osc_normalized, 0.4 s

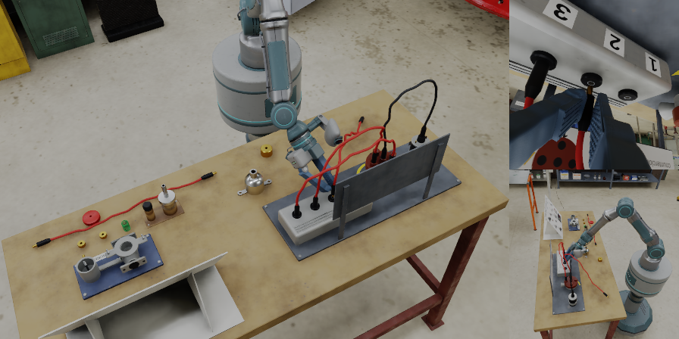R 678 -194 104, 69 17 -70, -18 98 6, 11. Base. Camera 1378 -853 1212, -59 34 -73, 56 83 -6

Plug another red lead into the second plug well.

[0.003, 0.000, -0.058, 0.000, 0.000, 0.000, 1.00, 0.000, 0.000, 0.000]
